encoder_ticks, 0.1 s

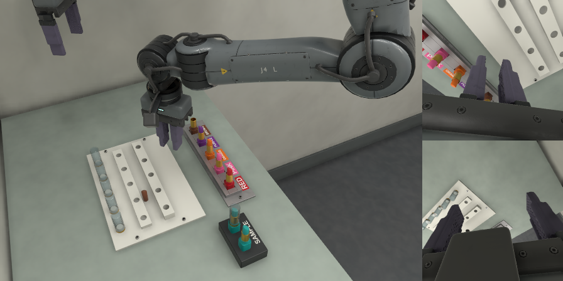R joints 28 -14 -26 69 2 -100 27, 534 22 264, 0 0 -100, 0 -100 0, 94. L joints -24 7 -14 107 -2 -82 -89, 272 181 110, 0 0 -100, 96 -28 0, 22. Torso joints 676. Base. Camera 108 760 668, 9 -72 -69, -99 -11 -1
2363,1888,1757,2829,2074,916,2352,94,1777,2124,1888,3265,2026,1114,1039,22,676,0,0,2048

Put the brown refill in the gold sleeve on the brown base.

2364,1888,1757,2829,2074,916,2352,94,1816,2078,2030,3198,1916,1136,918,22,676,0,0,2048
